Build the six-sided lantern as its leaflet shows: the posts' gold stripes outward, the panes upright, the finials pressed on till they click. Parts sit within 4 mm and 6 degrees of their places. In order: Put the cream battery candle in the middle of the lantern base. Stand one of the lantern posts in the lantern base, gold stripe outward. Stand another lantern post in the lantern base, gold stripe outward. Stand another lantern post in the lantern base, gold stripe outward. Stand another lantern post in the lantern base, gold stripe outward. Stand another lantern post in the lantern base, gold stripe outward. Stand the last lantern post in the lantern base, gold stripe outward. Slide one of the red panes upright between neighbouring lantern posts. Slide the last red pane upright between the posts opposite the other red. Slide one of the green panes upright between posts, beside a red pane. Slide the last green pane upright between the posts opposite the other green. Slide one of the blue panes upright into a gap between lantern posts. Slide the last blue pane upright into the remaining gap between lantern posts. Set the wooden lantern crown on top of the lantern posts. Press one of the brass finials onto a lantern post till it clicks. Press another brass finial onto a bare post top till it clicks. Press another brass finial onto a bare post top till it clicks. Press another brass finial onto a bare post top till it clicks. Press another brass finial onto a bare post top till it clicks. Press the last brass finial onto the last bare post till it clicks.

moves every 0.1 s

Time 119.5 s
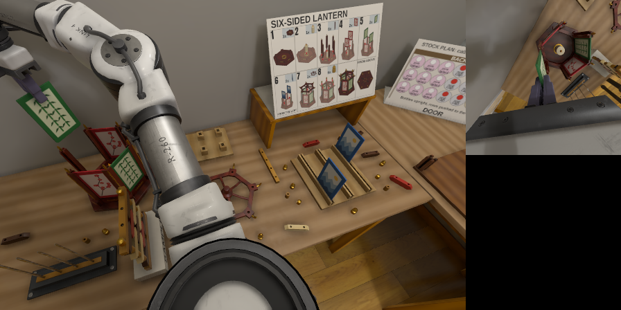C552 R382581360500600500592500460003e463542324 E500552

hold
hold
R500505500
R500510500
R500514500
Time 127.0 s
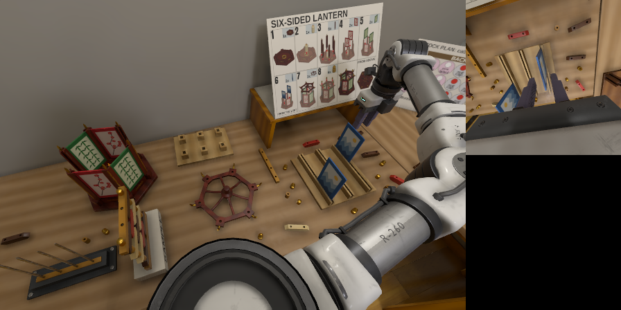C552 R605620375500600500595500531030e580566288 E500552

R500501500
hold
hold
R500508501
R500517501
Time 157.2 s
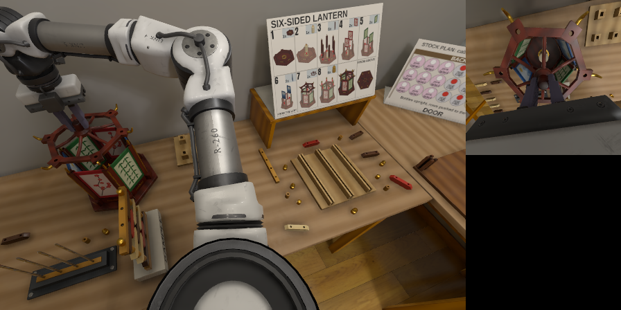C552 R401597352500600500593500537020e489544332 E500552

hold
hold
R501505500
R501510500
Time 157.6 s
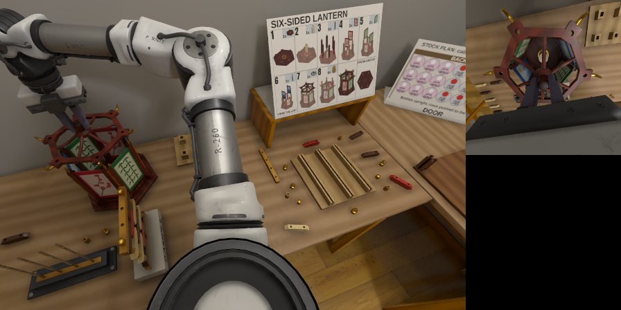C552 R401599352500600500593500537020e489545333 E500552

R500512500
R500511500
R500509500
R500507500
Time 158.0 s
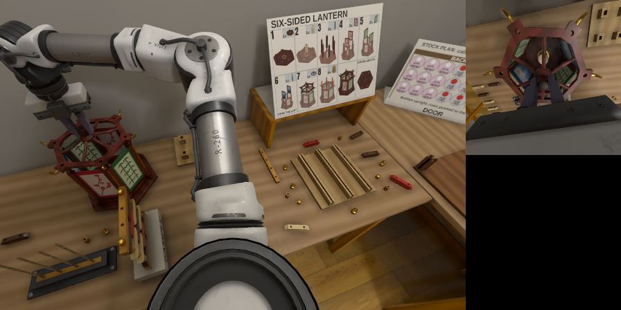C552 R401603352500600500593500537020e489547333 E500552

R500508500
R500509499
R500511500
R500511500
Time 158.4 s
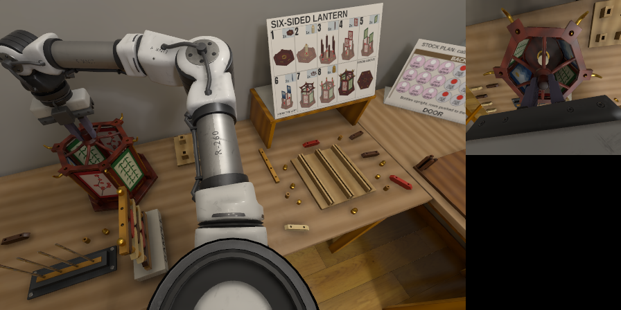C552 R401607352500600500593500537020e489548334 E500552

R500507500
hold
hold
R500501500500500500516
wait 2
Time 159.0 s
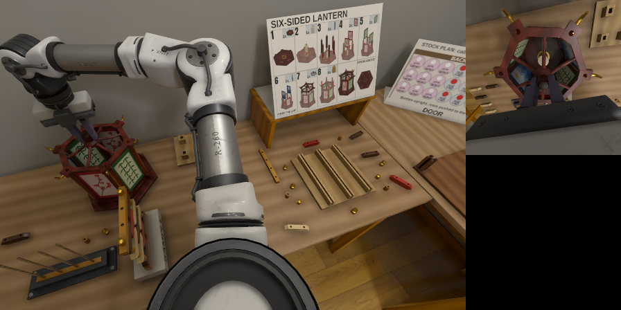C552 R401608352500600500593500537020e489549334 E500552

hold
hold
hold
R500494500
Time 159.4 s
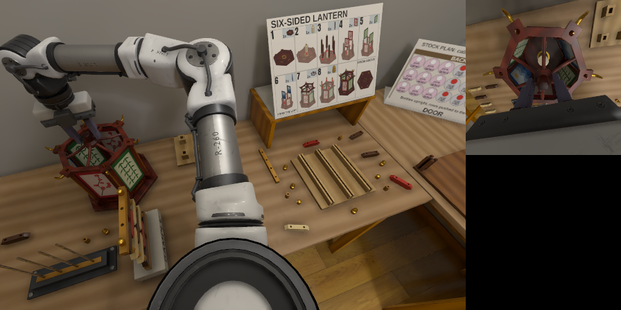C552 R401609352500600500593500537036e489549334 E500552

R500482500
R510473499
R528471496
R547480494
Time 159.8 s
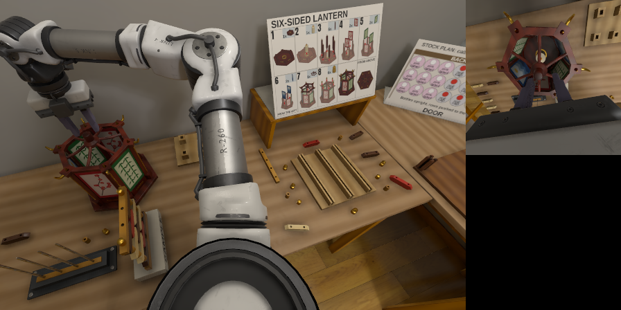C552 R406599351500600500593500537036e495544333 E500552

R559496492
R564509491e564502495
R566513490
R566514490
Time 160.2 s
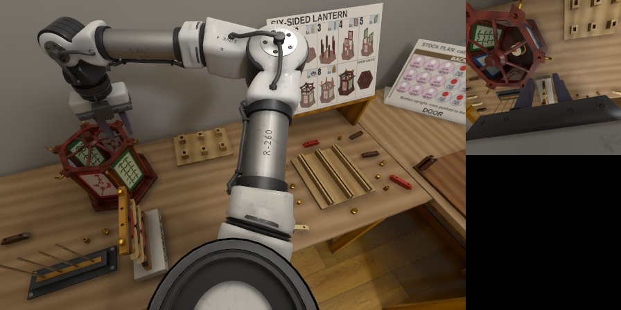C552 R432600347500600501593500537036e521543330 E500552

R566514490
R565513490499499499500
R565513490
R566514490
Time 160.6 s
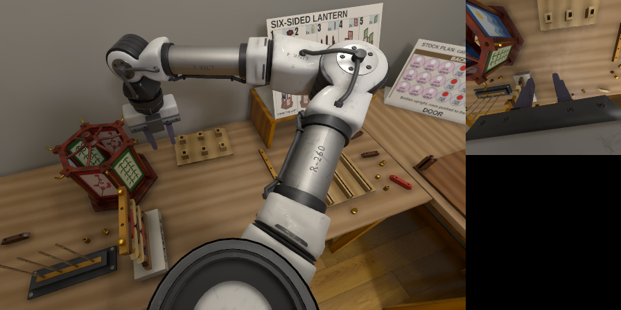C552 R459606343500600501593499537036e546545320 E500552

R566514490499500500500e557514461
R565513490e554516457
R565513490
R565513490
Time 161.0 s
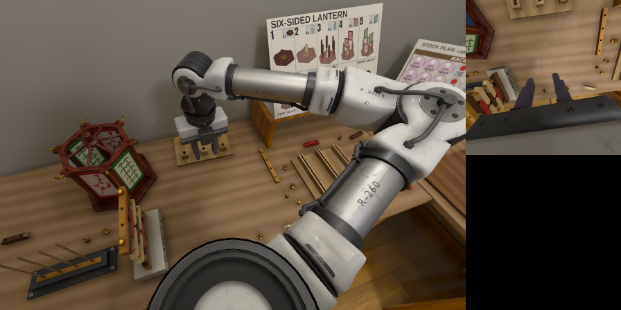C552 R487612338500600500593500537036e569551301 E500552

R565514491
R565514491
R565513491
R564513490500499500500
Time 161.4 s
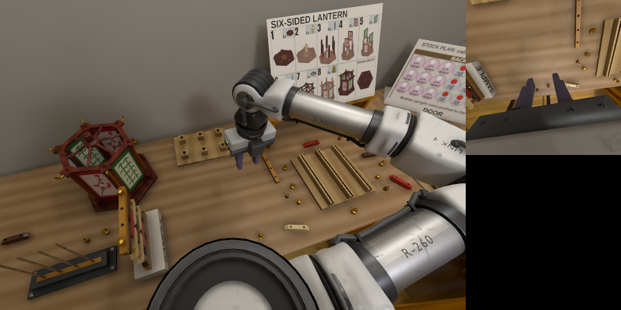C552 R514617334500600500593500537036e584557277 E500552

R565513490
R565513491e513514445
R565513491e509514448
R565514491e505513454
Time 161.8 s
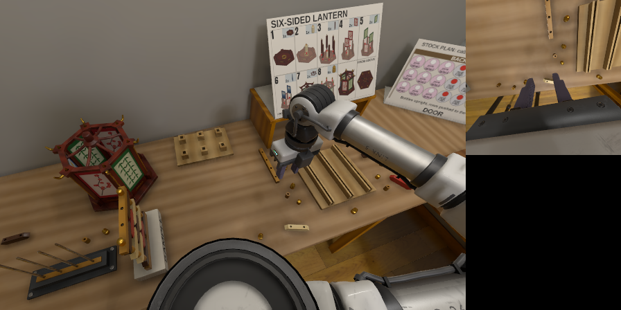C552 R541623330500600500592500538036e589562253 E500552

R565513490500500499500
R565513491
R565514491
R565514491
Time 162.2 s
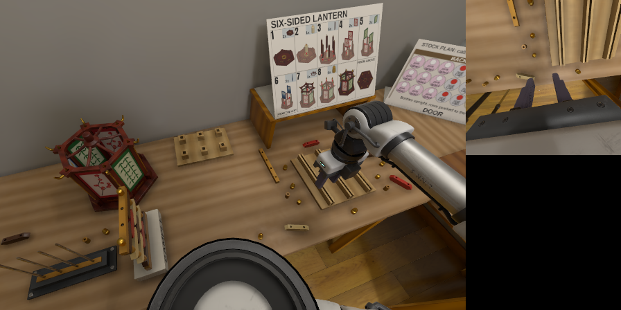C552 R569628325500600500592500538036e589567238 E500552

R564514490
R560519491
R553529493
R539536495
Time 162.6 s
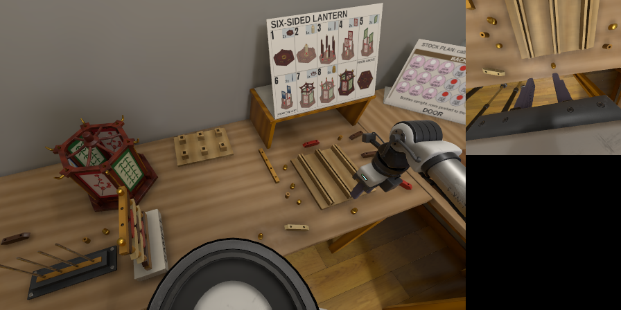C552 R594637321500600499592500538036e589571232 E500552

R522539497
R509534499e499521499
R502525501e499517500
R500514501e500507501
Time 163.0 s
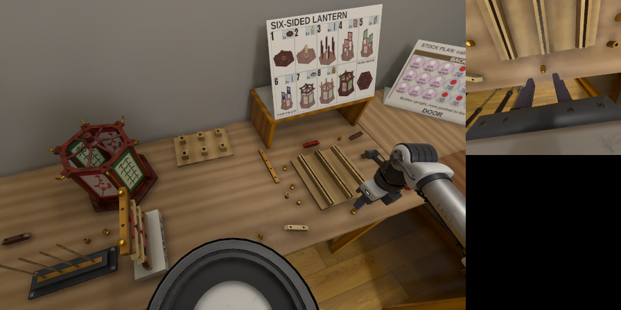C552 R600652320500600500592500538036e588580232 E500552

R499506500e500502499
hold
hold
hold
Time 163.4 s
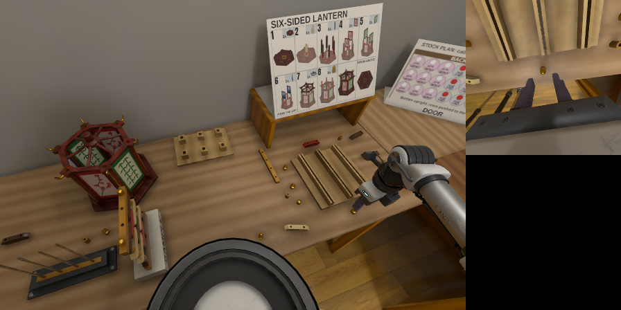C552 R600652320500600500592500538036e589580232 E500552

R499507501
R499514501501499500500
R499519501
R500520500
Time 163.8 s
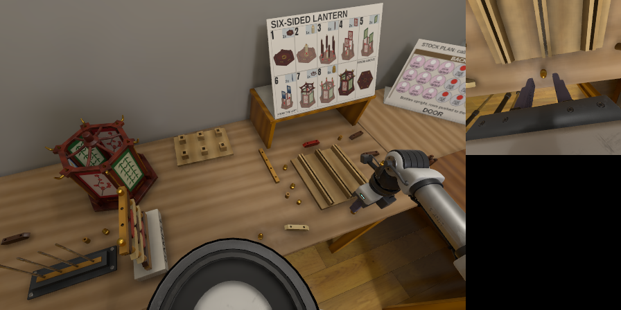C552 R600657320500600500592499539036e588582232 E500552

R500517501
R500512500
hold
hold
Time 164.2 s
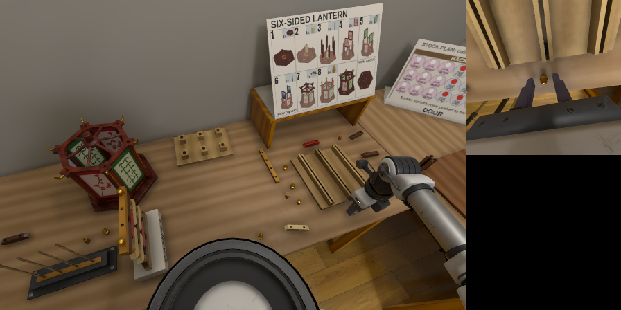C552 R600662320500600500592499539036e588585233 E500552

hold
hold
R500500500500500500463
hold
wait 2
